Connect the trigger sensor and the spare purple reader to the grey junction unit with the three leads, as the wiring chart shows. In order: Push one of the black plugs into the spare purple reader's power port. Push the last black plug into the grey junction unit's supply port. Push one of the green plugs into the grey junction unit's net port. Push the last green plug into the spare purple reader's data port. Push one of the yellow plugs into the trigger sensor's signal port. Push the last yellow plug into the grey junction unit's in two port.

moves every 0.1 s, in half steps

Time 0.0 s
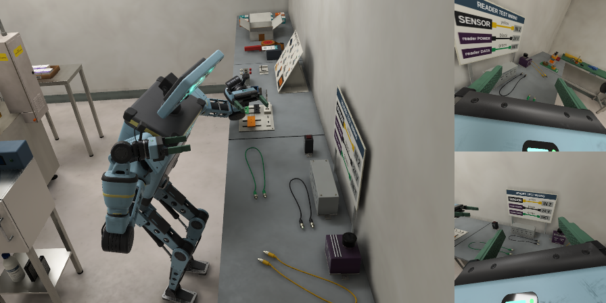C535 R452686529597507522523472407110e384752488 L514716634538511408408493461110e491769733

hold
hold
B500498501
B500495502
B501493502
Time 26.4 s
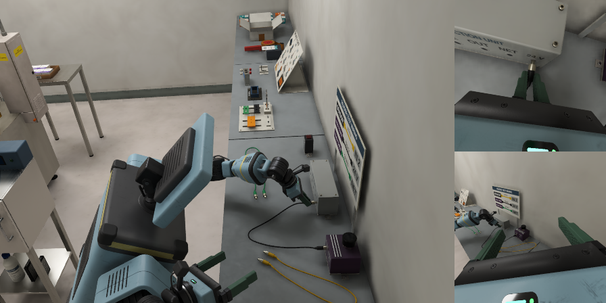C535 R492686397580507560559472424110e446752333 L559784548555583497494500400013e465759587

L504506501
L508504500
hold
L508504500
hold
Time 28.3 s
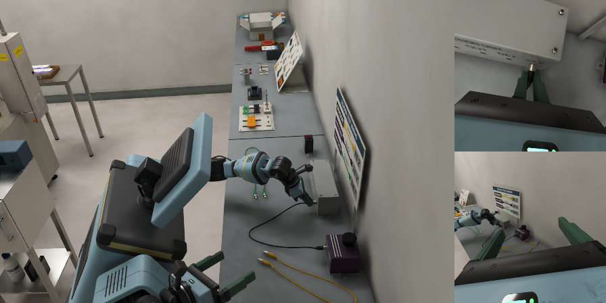C535 R491686397580507560559472424110e446752333 L561784548553584497494500400013e467758585

L522504498
hold
hold
L513504501
L504504501499500496500
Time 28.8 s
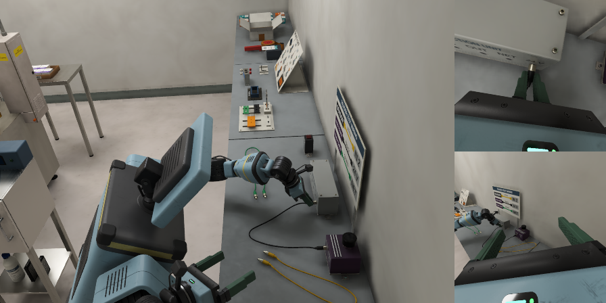C535 R491686397580507560559472424110e446752333 L561784548554584497494500400013e467758585

L504502499500500500500
L504502499500500506500
L504500499501500510500
L506500498501500510500
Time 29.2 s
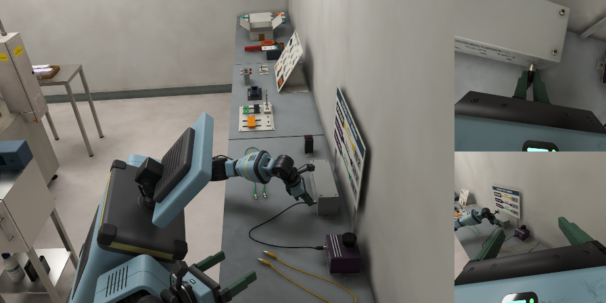C535 R491686397580507560559472424110e446752333 L561783548549587497495500400013e469757584

L510500497
L514502498501500502500
L516502500
L518502499
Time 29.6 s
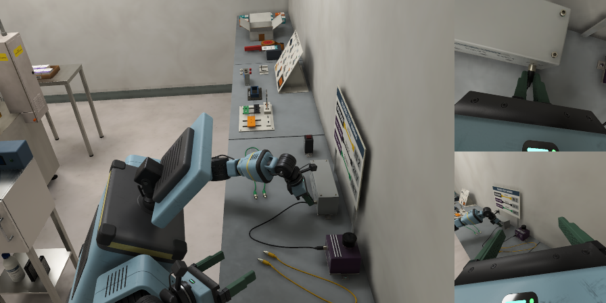C535 R491686397580507560559472424110e446752333 L562783548546589498494500400013e470756583

hold
L518504499
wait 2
L512504499
L506504498
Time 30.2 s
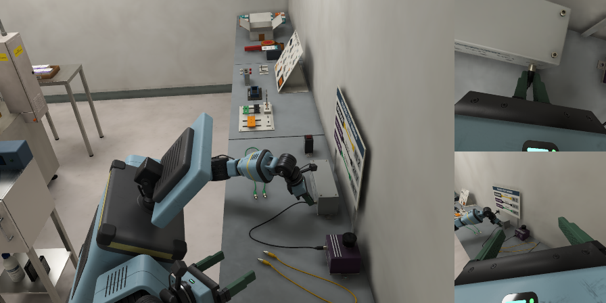C535 R491686397580507560559472424110e446752333 L562783548546589498495500400013e471756582

L502504499
L498502499
hold
hold
hold
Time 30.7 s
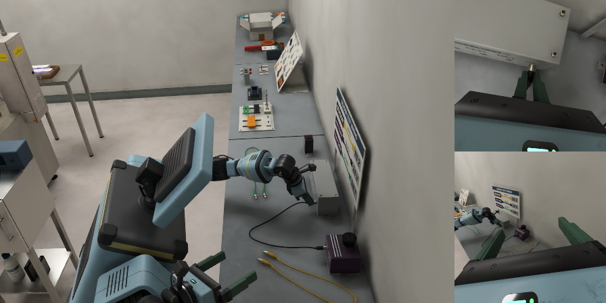C535 R492686397580507560559472424110e446752333 L562783548548588498495500400013e470756583

L498502499498500501519
hold
hold
hold
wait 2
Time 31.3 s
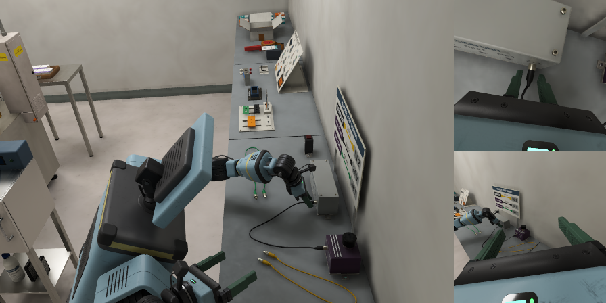C535 R492686397580507560559472424110e446752333 L561783548548588497495500400032e469757584

L492484500502504499500
L482468501502508499500
L472454503502522499500
L464452505501538498500
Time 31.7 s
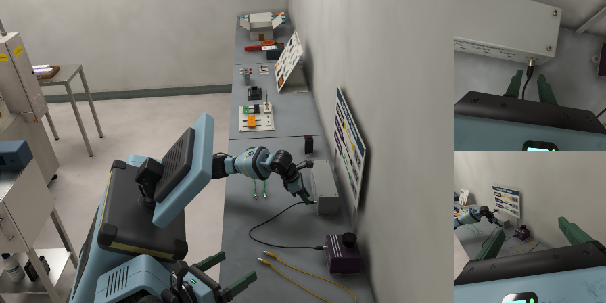C535 R492686397580507560559472424110e446752333 L558778548548588494487501401032e468755587

L457454516499546498500
L451464526499550498500
L449478541499552498500
L447492551498554499500
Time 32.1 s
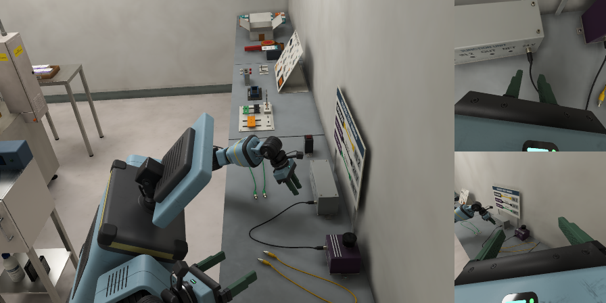C535 R492686397580507560559472424110e446752333 L548770554544587478453501412032e459752596

L447502558498554499500
L444506563499554498500
L443508565499554498500
L443508565498552499500
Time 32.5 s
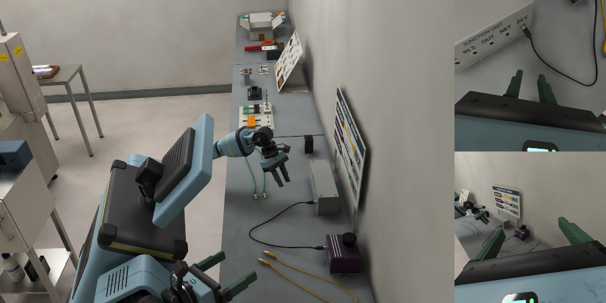C535 R492686397580507560559472424110e446752333 L536771567533586461422501437032e448751605

L444510563498552499500
L444510563498550499500
L449508557500546500500
L458506551500540500500
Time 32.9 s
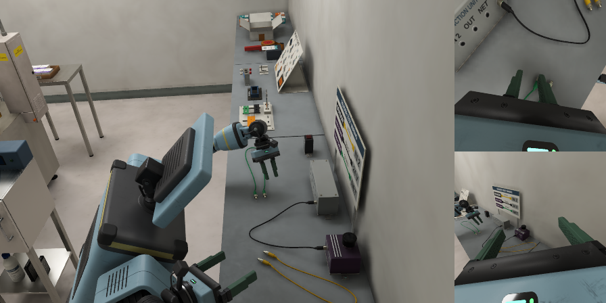C535 R492686398580507560559472424110e446752333 L524772581517585450405501469032e442750608

L465504540500532500500
L473504532500526500500
L481502522500518500500
L489502511500510500500
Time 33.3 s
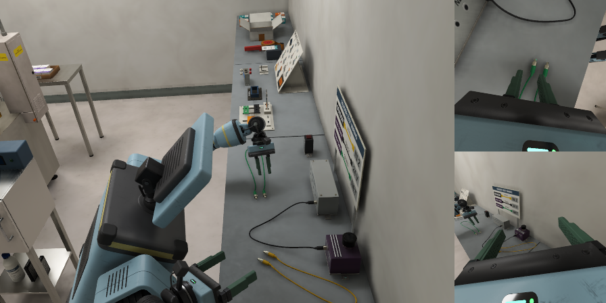C535 R492686398580507560559472424110e446752333 L518773588507585447401501488032e441749609

L495502505500504500500
hold
hold
hold
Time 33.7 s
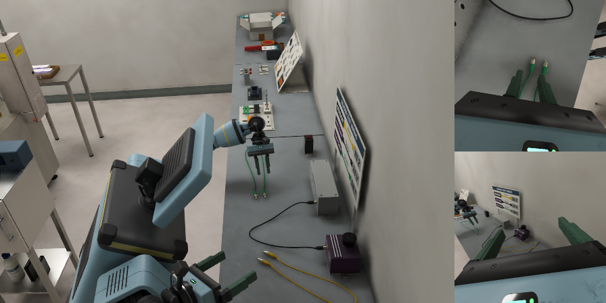C535 R492686398580507560559472424110e446752333 L518773589506585447400501490032e441749609

L499516490500500500497
L500536477500498500500
L499558465501496502500
L500570461501496502500
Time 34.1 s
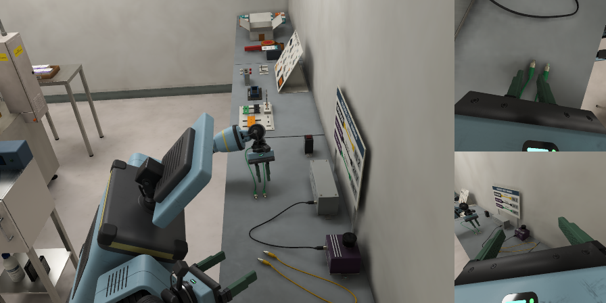C535 R492686398580507560559472424110e446752333 L517782583506585447401500488029e439752609

L500568469
L499556482500498500500
L500538492
L499522498
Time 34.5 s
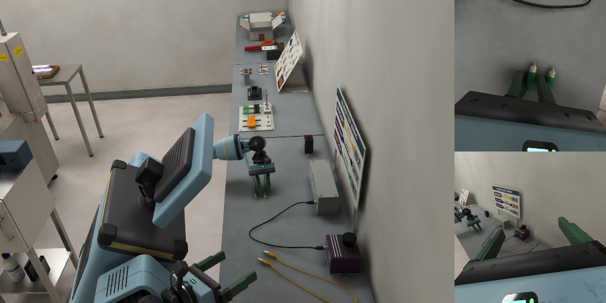C535 R492686398580507560559472424110e446752333 L517793579507585447401500487029e437756608

hold
L500504500
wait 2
L500504500500500500471
hold
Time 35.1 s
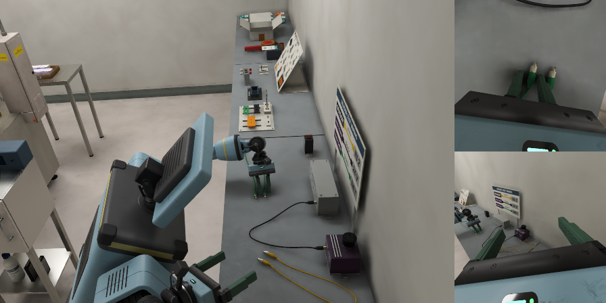C535 R491686397580507560559472424110e446752333 L517793579506585447401500487024e437756608

hold
hold
hold
hold
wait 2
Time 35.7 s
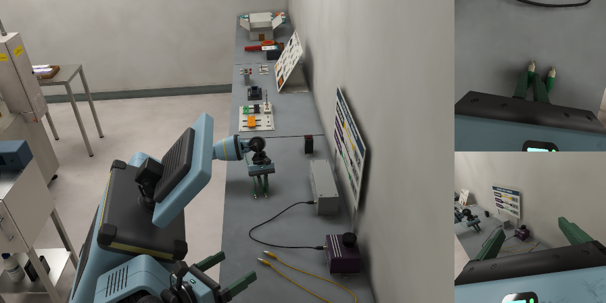C535 R491686397580507560559472424110e446752333 L517793579506585447401500487013e437756608

L504484501500494500500
L504464501500488500500
L510446497500472500500
L515442494500458500500
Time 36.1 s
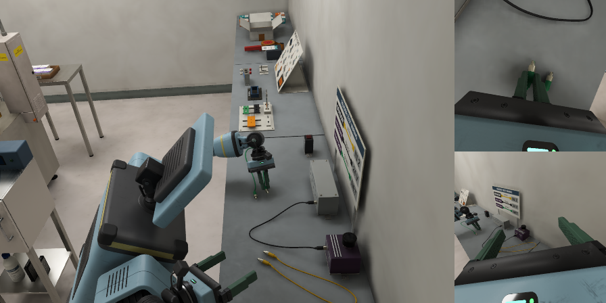C535 R492686398580507560559472424110e446752333 L519785579514585449404499472013e436754610

L525446487500448500500
L538456479500444500500
L550468470498442499500
L561482463498442499500
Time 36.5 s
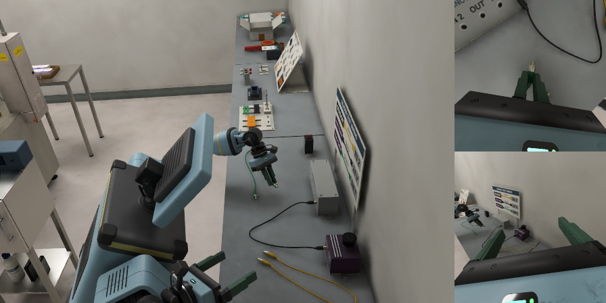C535 R492686398580507560559472424110e446752333 L527777574534585459423500436013e436752610

L567494457500442500500
L571500454500442500500
L576502453500442500500
L577506455500442500500
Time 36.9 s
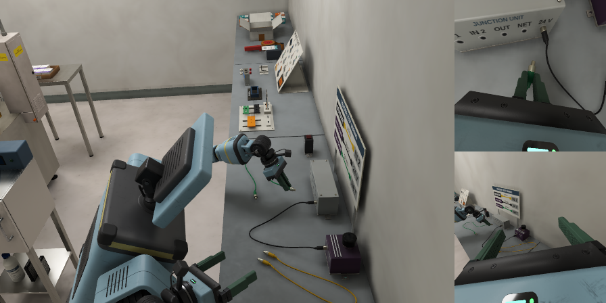C535 R492686398580507560559472424110e446752333 L543777564548585477456500410013e447755604

L563512466500446500500
L549520481500452500500
L538524494500462500500
L529524500500470500500
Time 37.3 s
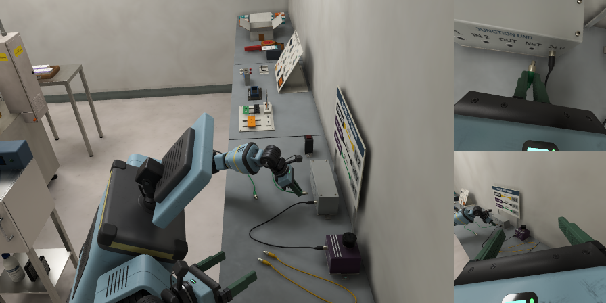C535 R492686398580507560559472424110e446752333 L553781560553585493487500401013e457757596

L521518503500480500500
L516510500
L510504499500498500500
hold
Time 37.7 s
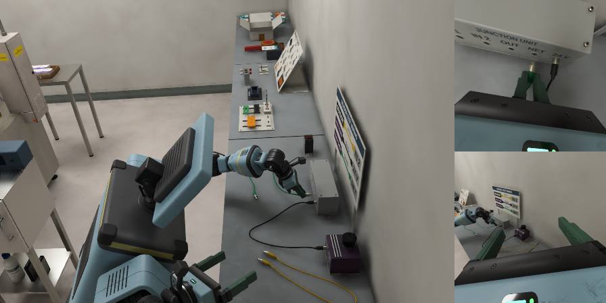C535 R492686397580507560559472424110e446752333 L557783560553585497494501400013e460758593

hold
hold
hold
L502500501
L507502502
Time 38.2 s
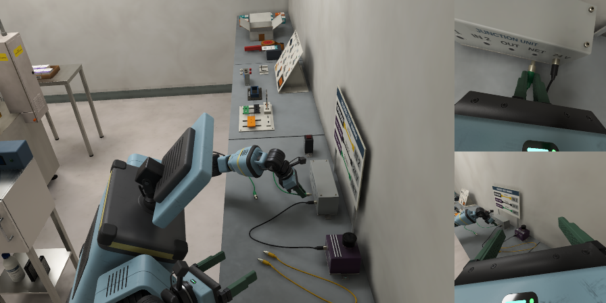C535 R492686398580507560559472424110e446752333 L557783561553585497493501400013e460758593

L511500501
L514500498
L514500498
L515500500
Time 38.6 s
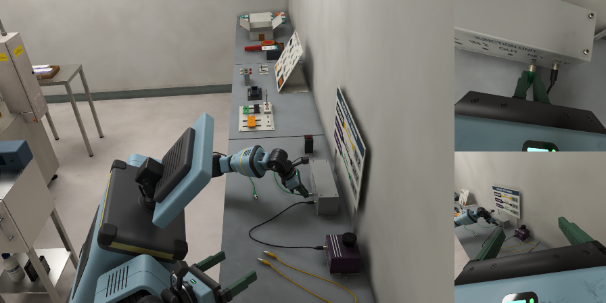C535 R492686397580507560559472424110e446752333 L560783561553585497493501400013e462758591

L515498500
L512500499
L508500500499498498500
hold
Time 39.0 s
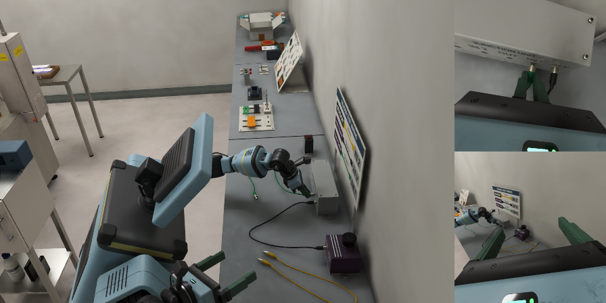C535 R491686398580507560559472424110e446752333 L561783560553585497494500400013e464757590

hold
L510498499
L516498500
L518498499
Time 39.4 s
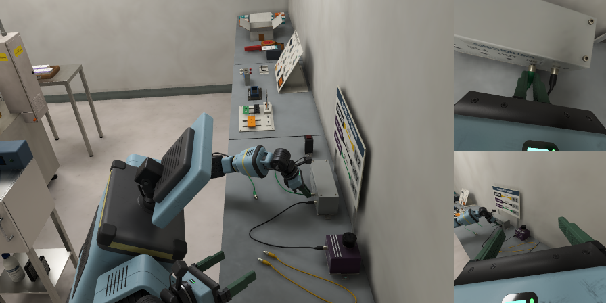C535 R491686398580507560559472424110e446752333 L562783560552585497494500400013e464757589

L523500500
hold
hold
L509500502
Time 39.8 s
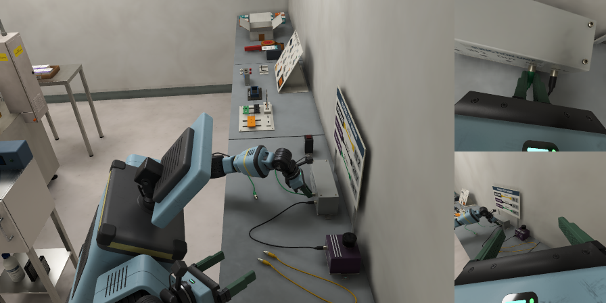C535 R491686398580507560559472424110e446752333 L563783560552585497494500400013e465757588

L502500501
L498500501
L496498501
hold
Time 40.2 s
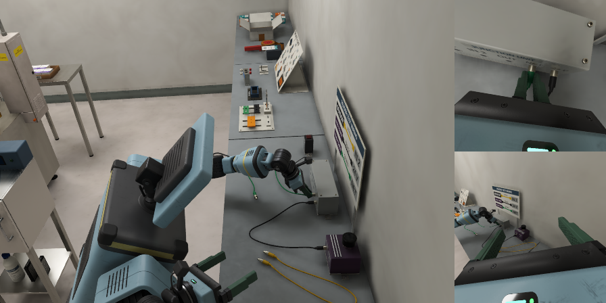C535 R492686397580507560559472424110e446752333 L563783560553585497494500400013e465757589

hold
L498498501500500500519
hold
hold
